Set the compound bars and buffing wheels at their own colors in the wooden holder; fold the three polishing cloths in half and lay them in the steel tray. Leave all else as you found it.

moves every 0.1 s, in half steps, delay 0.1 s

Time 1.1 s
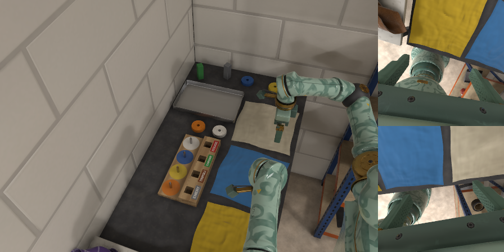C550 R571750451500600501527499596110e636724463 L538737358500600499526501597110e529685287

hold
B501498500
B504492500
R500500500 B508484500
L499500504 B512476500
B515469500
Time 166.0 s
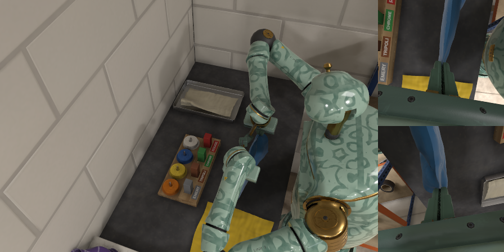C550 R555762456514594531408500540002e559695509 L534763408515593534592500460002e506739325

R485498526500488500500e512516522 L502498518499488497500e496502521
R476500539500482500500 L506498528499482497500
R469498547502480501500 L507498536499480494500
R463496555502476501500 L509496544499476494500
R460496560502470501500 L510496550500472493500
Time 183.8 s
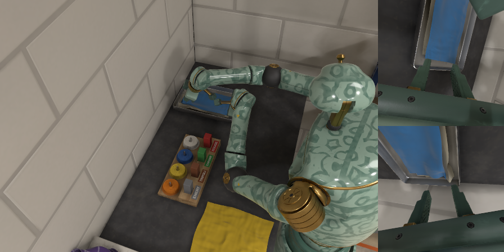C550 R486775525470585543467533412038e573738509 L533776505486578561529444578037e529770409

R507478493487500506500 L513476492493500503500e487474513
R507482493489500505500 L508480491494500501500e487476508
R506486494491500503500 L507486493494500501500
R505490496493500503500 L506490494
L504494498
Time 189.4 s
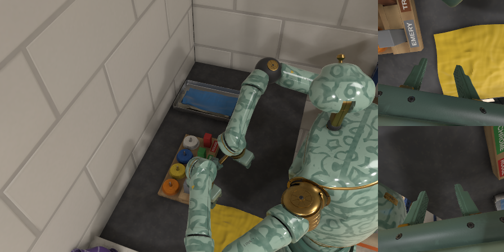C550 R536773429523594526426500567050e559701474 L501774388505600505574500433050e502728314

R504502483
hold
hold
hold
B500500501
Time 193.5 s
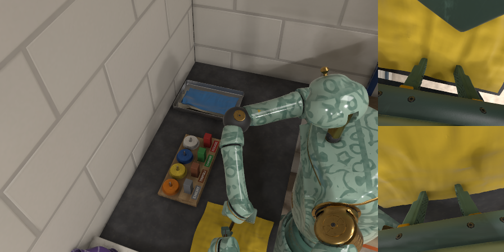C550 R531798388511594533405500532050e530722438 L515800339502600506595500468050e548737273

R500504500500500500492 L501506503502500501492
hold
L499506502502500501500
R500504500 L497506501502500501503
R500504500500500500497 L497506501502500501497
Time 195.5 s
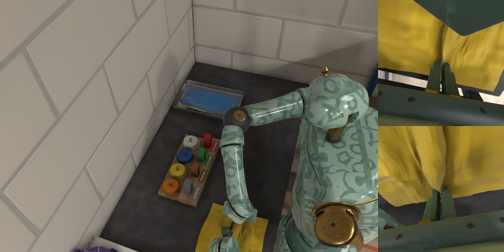C550 R531798388511594532405500532006e530722438 L515800339502600507595500468004e548737273

hold
hold
R499506502500500500500
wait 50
R498494503 L500490500
R498482503 L499476502
R498470503 L499462502501500498500
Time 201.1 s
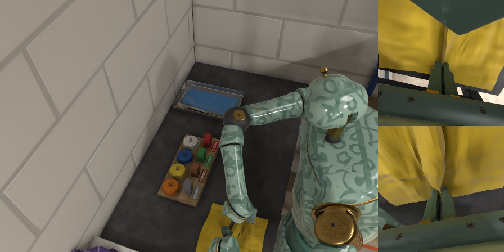C550 R531797388511594532405500532004e530721438 L515798339502600507595500468002e548737272

R498458503500500500495 L501456503
R498450503 L498450503
R497446505 L497446505
R497444505 L498444506503500499500
R497444505 L499444504
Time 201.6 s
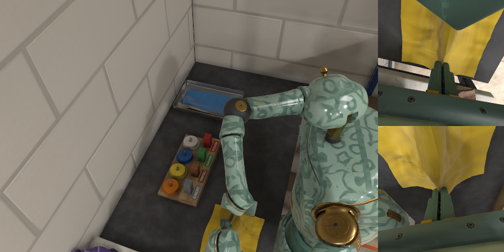C550 R530785389511594532405500532002e530713440 L514785340503600508595500468002e547733272

R498444503 L498444503
R497444505 L497444505501502498500
R497446505 L498446506
R498450503 L499450504
R498458503 L498458503
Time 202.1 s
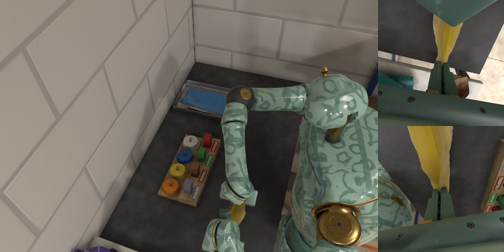C550 R529770390511594532405500532002e532702442 L513770342503600509595500468002e545727273

R498466503 L498466503
R499474502 L499474502501500498500
R500482500 L502482501
R500490500502500501500 L500490500
hold
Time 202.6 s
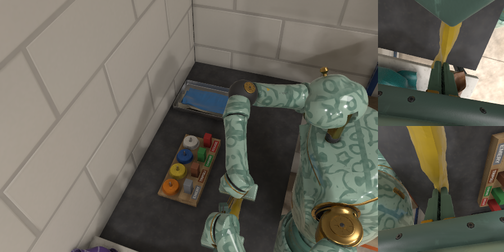C550 R529762391511594532405500532002e534696443 L513763342504599510595499468002e543724274

hold
L502500501
R502500501
hold
hold
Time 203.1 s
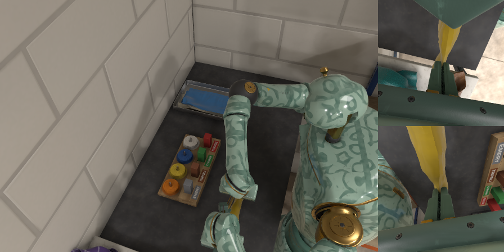C550 R529762391511594533405500532002e534695443 L513763342504599510595499468002e543724274

L502500501
hold
hold
hold
hold
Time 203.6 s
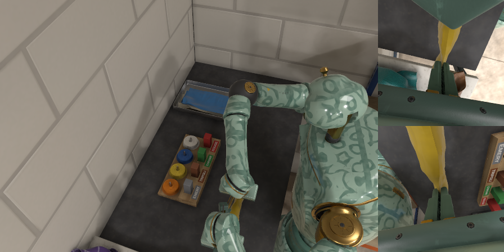C550 R529762391511594533405500532002e534696443 L513763342504599510595499468002e543724274

hold
hold
B500500494
B500500480
B500500464
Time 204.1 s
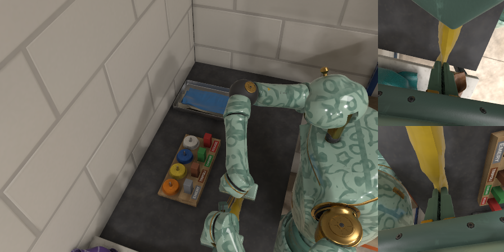C550 R529762392511594533406500533002e534696443 L512763344504599510594500466002e542724275

B500500450
B500500439
B500500433
B500500432
B500500434
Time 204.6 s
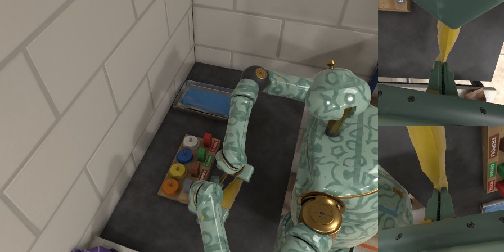C550 R530762412518594529415500552002e545696459 L504763368506599509585499447002e520724292

L501498498502500501500 B500500440
B500500451
L501500498 B500500466
B500500483
hold
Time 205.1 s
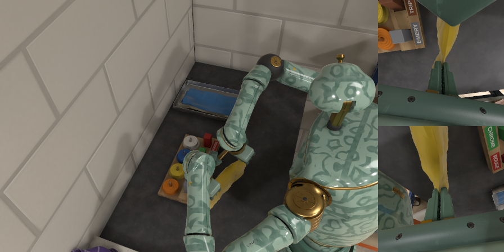C550 R535762428523594525426500567002e560696473 L501763390507599508574500433002e501724315

hold
hold
hold
hold
hold
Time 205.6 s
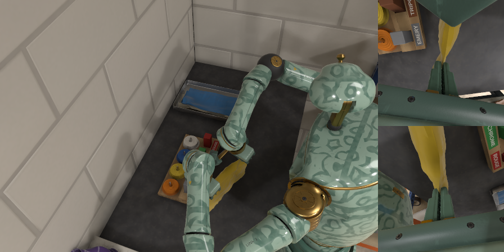C550 R535762428523594526426500567002e560696473 L501763390507599508574500433002e502724315

hold
hold
hold
hold
hold
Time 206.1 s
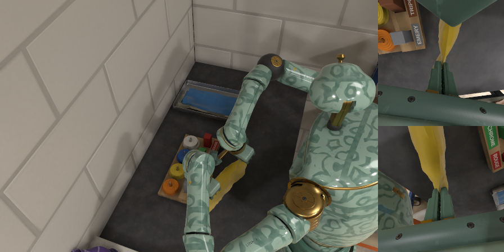C550 R535762428523594526426500567002e560696473 L501763390507599508574500433002e502724315

hold
R501498503 L502498501
R503498517500498500500 L508498513500498500500
R504500534500494500500 L515498524499494497500
R503498553498490499500 L523496537501488496500
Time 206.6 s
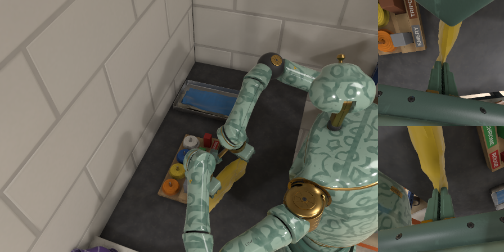C550 R535762431522594526424500565002e561695477 L502763392508599508576499435002e500724318

R505498565500484500500 L529496546503484495500
R506496574500480500500 L534496557504482493500
R505496583500478500500 L538496562506478492500
R505496587500476500500 L541496565506476492500
R506496585500476500500 L541496568506476492500
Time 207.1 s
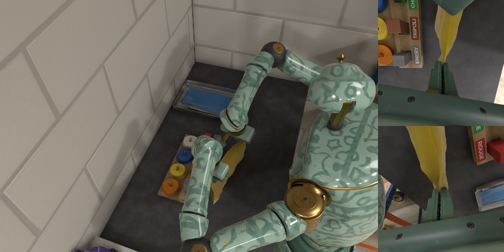C550 R536762450518594528415500552002e565696491 L510762406511599512585497448002e495723327

R504496584503476499500e533520565 L541496568506476492500
R504496584503476499500 L542496566506476492500
R502496583500476500500 L541496568506476494500
R503496582500478500500 L541496568506476494500
R502498580500478500500 L541496568507476493500
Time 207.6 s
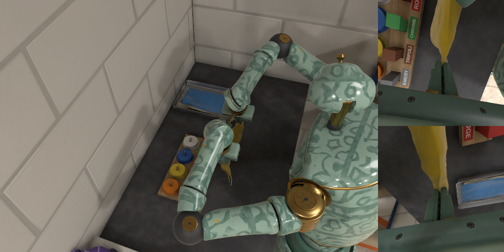C550 R537761473511594532405500532002e575701509 L521762425513597519595493468002e490722345

R497496577502476501500 L538496569508476491500
R492496574503474499500 L534496568507476490500
R490498573501474498500 L532496567505474489500
R485498569501476498500e529540532 L529496565504474486500e505506558
R481498569503476499500 L526496565504474486500e507512555
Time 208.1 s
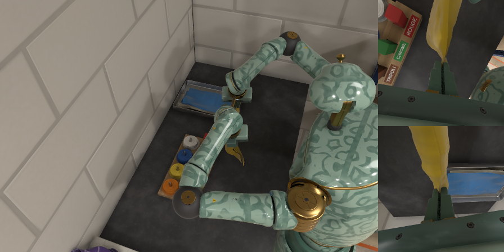C550 R535760494504594534400501510002e586708522 L530761443516595527599486491002e489721363

R480498566503474499500 L523498566506474484500
R481496564503474499500 L525496567506474484500
R481498562503474499500 L525496567507474486500
R480498563503474499500 L524496569507474486500
R481498562503474499500 L524498569507474486500
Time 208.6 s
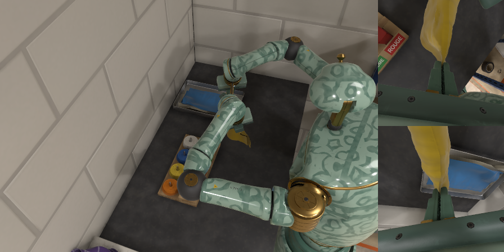C550 R529760514497593536401503483002e593721528 L537761464522591537594471516002e493723380

R482498560503474499500 L522498568509474487500
R481498557503474499500 L521498569509472487500
R478496555503474499500 L520498568509472487500
R473496552503474499500e494540494 L515498568509474487500
R471498548504474498500 L512498565509474487500
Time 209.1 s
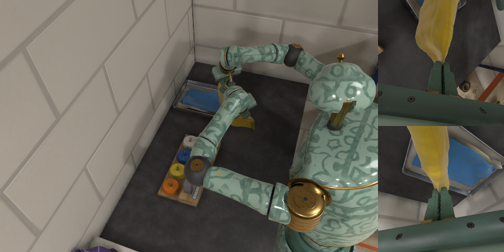C550 R524760529491593536407505463002e595729529 L542761481522586547585460534002e497725391

R465498542507474497500 L505498561510474485500
R461496537507474497500 L500498558511474483500
R460498531504474498500 L497498555511474483500
R460498531506474499500 L496498557510474485500
R460498531507474497500 L495498559512476486500
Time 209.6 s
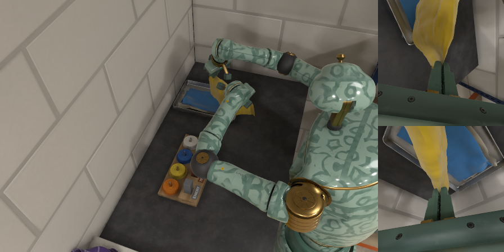C550 R514760541486592536420511440002e589736524 L543761499520577560566444550002e503729401

R460496528507474497500 L495498559513476484500
R460496528508474498500 L492498559513474484500
R461496527508474498500 L492498559513474487500
R461496527508474498500 L492500559515474488500
R462496525507474500500 L489498560516474487500
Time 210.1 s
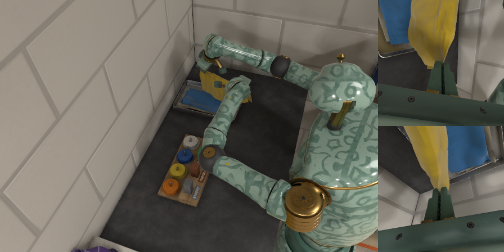C550 R505760548482591537435517426002e583735520 L542761514515569571548432555002e508733407

R462494525507474500500 L488498562516476487500
R463494526507474500500 L490498563517476489500
R466496523507474500500 L490500558516476491500
R470494521507476500500 L489500553514478493500
R473494516507480500500 L489498546513480494500
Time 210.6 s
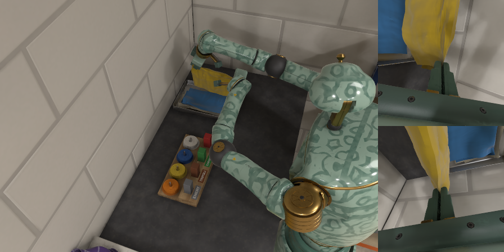C550 R496760556475590537455522414002e577730515 L539761531505557582528420554002e517738415

R479496513504484501500 L492500538511484495500
R485498512504488501500 L493500529509488497500
R490498508504492501500 L496498521507492497500
R493498503502494501500 L496498509
L499498502502498501500
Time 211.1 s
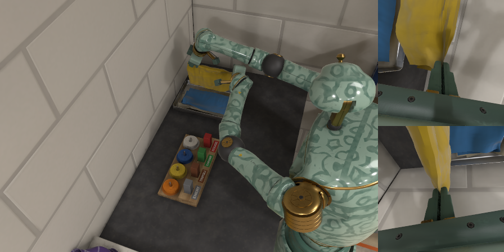C550 R491760559471588536466526410002e573726511 L537761539497550587519415550002e525739421

hold
hold
hold
hold
hold
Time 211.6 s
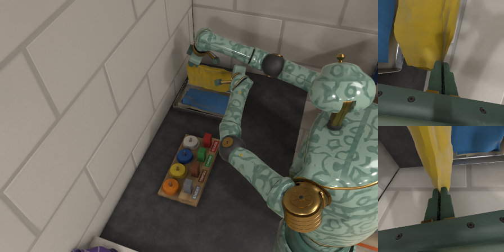C550 R491760559470588536466526409002e573726511 L537761539496550587519415549002e525740421

hold
hold
hold
hold
hold
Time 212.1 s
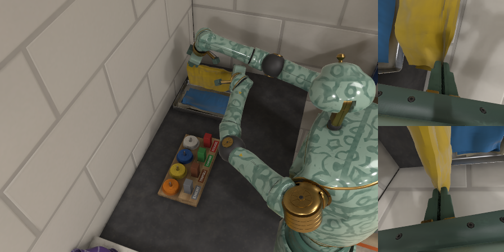C550 R491760559470588536466526409002e573726511 L537761539496550587519415549002e525740421

hold
hold
hold
hold
hold
hold
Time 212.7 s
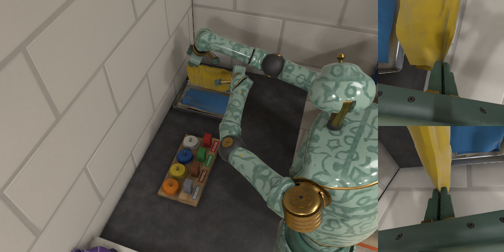C550 R491760559470588536466526410002e573726511 L537761539496550587519415549002e525740421

hold
R501504498 L499506497497500501500
R501512496 L501512496494500501500
R499518494 L501518496492500502500
R497522493 L499522494491500503500
R498526489 L498526489489500505500
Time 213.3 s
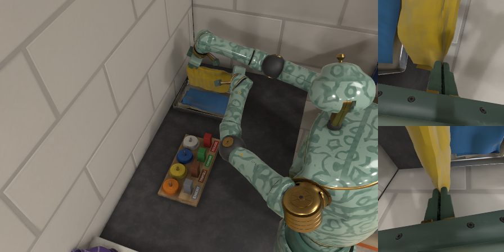C550 R491763558470588536466526410002e573728511 L537764539496554584520418553002e526740422

R495528482503500499500 L497528483489500505500
R492528476 L494528477491500503500
R488524471504500498500 L490524472492500502500
R489524469507500497500 L488524468492500502500
R489524466507500497500 L488524468493500503500
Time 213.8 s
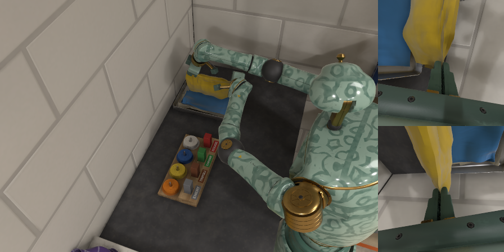C550 R489771553472588539466529410002e573734510 L535771533494561579523423560002e523743418

R489526466506498499500 L489526469496500502500e476510479
R489526469507498497500 L489526469496498502500
R491526470507500497500 L489526469494500501500
R489526469507500497500 L489526469
R488526468508500498500 L489526469497500501500
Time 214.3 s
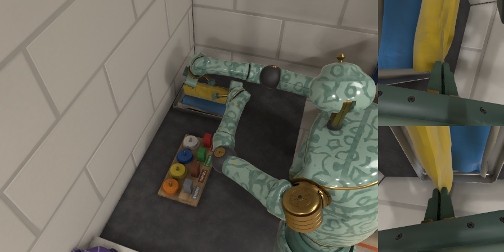C550 R486777545473586544467534412002e571738507 L532778526493564577524426563002e518745414

R489526469508500498500 L488526471
R491528470509500497500 L489528473
R492530476511500495500 L492530476
R493530478511500495500 L491530477
R494528479509500497500 L494528479503500499500
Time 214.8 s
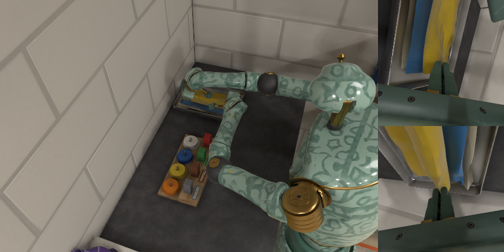C550 R483786537476582551468543416002e567742500 L529787517493564576524427564002e513752406

R495524482508500498500 L495524482
R496518485507500497500 L496520485501498498500e491510484
R496512488506500499500 L498514489
R498508492504500498500 L497508493502500501500
R501504496 L498504496
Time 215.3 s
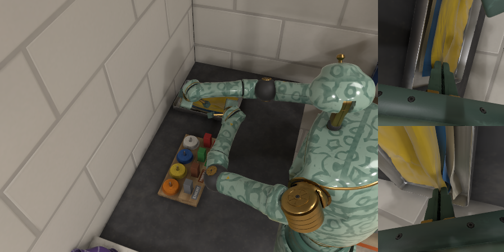C550 R481792533478579557469549419002e565744496 L527792514493563577523426563002e511755402

hold
hold
hold
R500500500502500501515 L501498498501500498515
L501496498
R501498498500500500500
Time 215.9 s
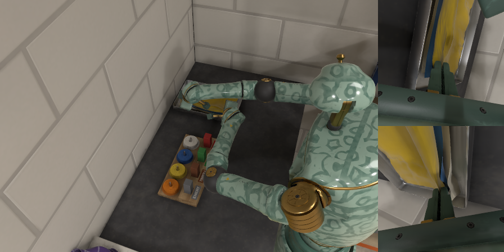C550 R481792533478579557469550419015e565745495 L527793513493563578524425562017e511756401

hold
hold
hold
hold
R503490495 L502490494
R504480491 L502484489
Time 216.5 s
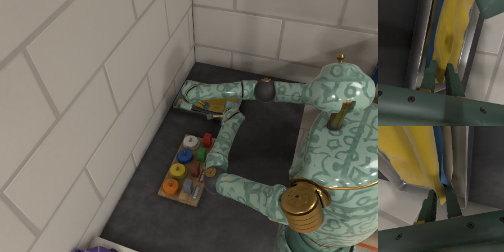C550 R481792533478579557469550419017e565745495 L527793513493563578523425562017e511756401

R506470487 L501478484
R508464484499500502506 L502474479499500502503
R509462482496500502500 L504468479496500502500
R510462485491500503508 L508466481493500503513
R509464487487500506500 L510464485491500503500
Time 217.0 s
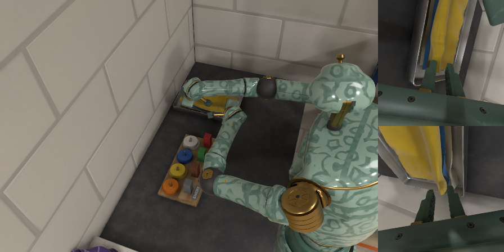C550 R483782528477581554469547417031e568744500 L528785508492564576524427564017e507752398

R508466488483500508509 L512464489488500504522
R507466490483498508500 L513464492485500504500e497454519
R508466491483498508507 L513464492484500506508
R508468491484500509500 L513464492487500506500
R508470491486500507505e511490519 L510468492488500504505
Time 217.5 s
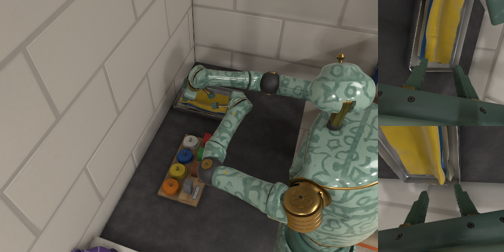C550 R485774526471586542467532411047e571743505 L531776506489572568527436572047e507744402

R506474492487500506500 L509472494488500504500
R504478493489500505503 L508476496491500503500
R503484495492500504500 L506482494493500503500
R502488497493500503500 L505488496496500502500
L504492498
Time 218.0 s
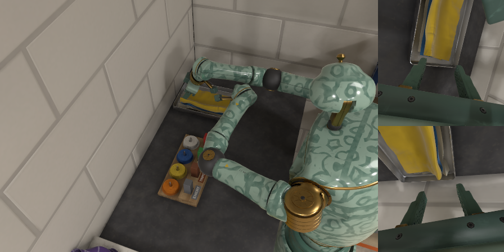C550 R486769524466588534465521409055e573742508 L532770504487577562529443577052e507736406

L503496499497500501503
hold
R501498498 L500500500500500500500
hold
hold
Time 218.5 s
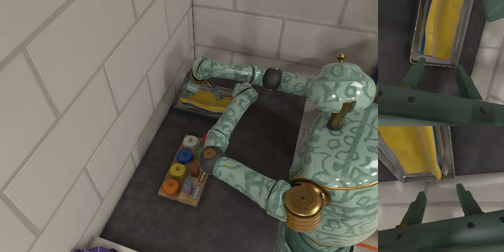C550 R486768524466588533465521409055e573742509 L533769504487578561529444578055e508735407

hold
R498508503500500500496 L496508502497502501496
R494518508497502501491 L493516507494502501491
R491526513494502501500 L491526511492502504500
R491530518493504500493 L488532511489504505493
R489534519492504502500 L487534513489504505500
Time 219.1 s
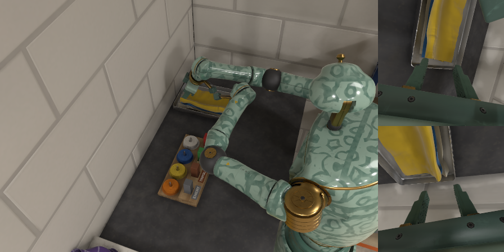C550 R485772526466589531464518408046e573742508 L531773506486580558531448579046e509736408

R488534518492504502495 L484536513489504505495
R489532517493504500500 L487534513489504505500
R491526513494502501500 L486528510491502503500
R493518510496502502500 L491518506493502503500
R496512507 L494512506
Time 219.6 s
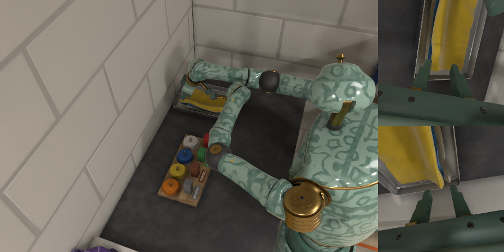C550 R481782531467591525461511409034e570742504 L526783509485585550536458583034e514738413

R498506503 L498506503499500502500
R500502500500500500497 L500502500499500502497
hold
hold
hold
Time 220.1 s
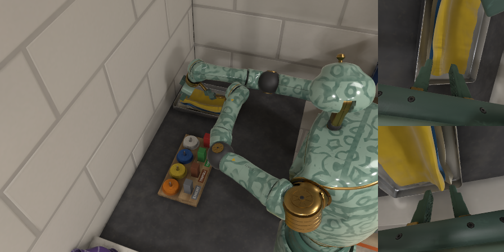C550 R481783532467591525460511409031e570741504 L526784510484586549537459584031e515738414

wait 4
L500496500
hold
L501498498
hold
hold
R502502501497500501500 L500502500497500501500
R502504501496500502500 L502506501496500502500
